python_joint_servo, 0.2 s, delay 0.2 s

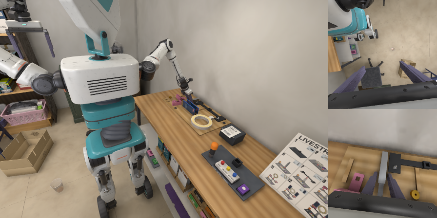R joints -62 135 -48 98 -35 -14 73, 183 -742 29, 0 -50 -87, -100 0 0, 38. L joints -11 135 45 100 -40 104 -141, 339 282 472, 0 0 -100, 0 100 0, 128. Torso joints 398. Base. Camera -714 94 720, 71 -43 -56, -49 -87 6
right.servo_j([-1.076, 2.363, -0.841, 1.711, -0.606, -0.238, 1.280])
right.gripper.move(0.038)
left.servo_j([-0.190, 2.348, 0.785, 1.739, -0.704, 1.814, -2.464])
left.gripper.move(0.128)
torso.move(0.398)
base.move(0.000, 0.000, 0.000)

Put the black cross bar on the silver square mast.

right.servo_j([-1.080, 2.362, -0.838, 1.709, -0.605, -0.240, 1.280])
right.gripper.move(0.014)
